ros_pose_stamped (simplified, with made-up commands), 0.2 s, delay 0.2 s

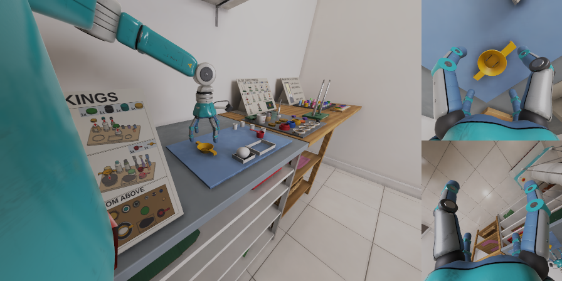R 411 -388 347, 0 0 -100, 1 100 0, 126, tips 0 -73 123, 72 0 123, 0 72 123, -72 0 123. L 448 472 80, 0 -1 -100, -3 -100 1, 109, tips 0 62 124, 60 0 124, 0 -60 124, -60 0 124. Base. Head 50 25. Camera 136 70 292, 58 69 -42, 76 -64 0
right_pose: {position: {x: 0.4115, y: -0.3882, z: 0.3469}, orientation: {x: -0.003, y: -1.000, z: -0.001, w: 0.002}}
right_gripper: {position: 0.1261}
right_thumb: {thumb_x: 0.0000, thumb_y: -0.0726, thumb_z: 0.1232}
right_index: {index_x: 0.0724, index_y: 0.0000, index_z: 0.1233}
right_middle: {middle_x: 0.0000, middle_y: 0.0724, middle_z: 0.1233}
right_ring: {ring_x: -0.0724, ring_y: 0.0000, ring_z: 0.1233}
left_pose: {position: {x: 0.4475, y: 0.4725, z: 0.0797}, orientation: {x: 1.000, y: -0.017, z: 0.002, w: 0.003}}
left_gripper: {position: 0.1085}
left_thumb: {thumb_x: 0.0000, thumb_y: 0.0616, thumb_z: 0.1235}
left_index: {index_x: 0.0602, index_y: 0.0000, index_z: 0.1241}
left_middle: {middle_x: 0.0000, middle_y: -0.0603, middle_z: 0.1239}
left_ring: {ring_x: -0.0600, ring_y: 0.0000, ring_z: 0.1240}
base: {forward: 0.0000, left: 0.0000, turn_left: 0.000}
head: {pan: 0.870, tilt: 0.437}

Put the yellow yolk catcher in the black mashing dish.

right_pose: {position: {x: 0.4116, y: -0.3882, z: 0.3469}, orientation: {x: -0.003, y: -1.000, z: -0.001, w: 0.002}}
right_thumb: {thumb_x: 0.0000, thumb_y: -0.0725, thumb_z: 0.1232}
right_middle: {middle_x: 0.0000, middle_y: 0.0723, middle_z: 0.1233}
right_ring: {ring_x: -0.0723, ring_y: 0.0000, ring_z: 0.1233}
left_pose: {position: {x: 0.4468, y: 0.4724, z: 0.0789}, orientation: {x: 1.000, y: -0.017, z: 0.002, w: 0.003}}
left_gripper: {position: 0.1261}
left_thumb: {thumb_x: 0.0000, thumb_y: 0.0729, thumb_z: 0.1229}
left_index: {index_x: 0.0727, index_y: 0.0000, index_z: 0.1228}
left_middle: {middle_x: 0.0000, middle_y: -0.0729, middle_z: 0.1227}
left_ring: {ring_x: -0.0726, ring_y: 0.0000, ring_z: 0.1228}
base: {forward: 0.0000, left: 0.0000, turn_left: 0.001}
